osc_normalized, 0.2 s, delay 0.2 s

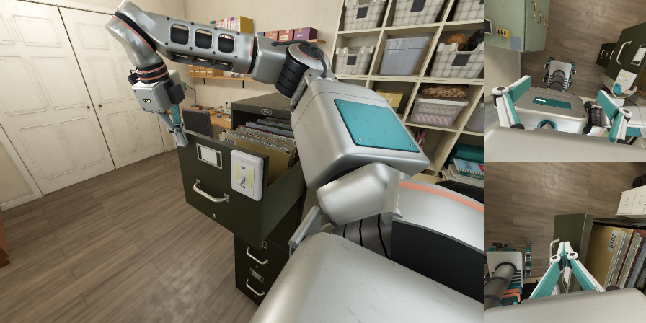R 555 -364 270, 10 -29 -95, 31 -90 31, 0. L 342 -26 515, 0 0 -100, 0 -100 0, 144. Camera 98 -71 470, 55 -69 -46, -78 -62 0

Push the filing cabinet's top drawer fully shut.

[-0.003, -0.255, -0.003, -0.059, -0.002, -0.005, 1.00, 0.000, 0.000, 0.000, 0.000, 0.000, 0.000, -1.00]
